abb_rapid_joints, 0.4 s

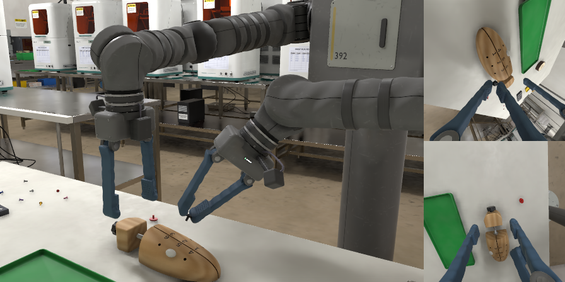R joints 81 5 -83 44 -134 106 78, 679 -59 888, -1 0 -100, -95 -30 1, 76. L joints 69 34 -88 104 -150 58 134, 601 12 872, 50 -44 -75, 75 -21 62, 11. Camera 975 562 1160, -59 -77 -24, -79 61 0
T_ROB_R: MoveAbsJ [80.6,5.1,-83.2,44.0,-133.8,106.1,77.6], vmax, fine, tool0;
T_ROB_R: g_MoveTo 75.6;
T_ROB_L: MoveAbsJ [68.6,34.3,-87.8,104.2,-150.2,58.4,133.5], vmax, fine, tool0;
T_ROB_L: g_MoveTo 10.6;

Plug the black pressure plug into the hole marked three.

T_ROB_R: MoveAbsJ [80.3,4.2,-83.3,42.8,-134.2,105.4,77.8], vmax, fine, tool0;
T_ROB_L: MoveAbsJ [67.5,34.4,-87.4,104.9,-153.4,58.9,136.9], vmax, fine, tool0;
T_ROB_L: g_MoveTo 0.0;
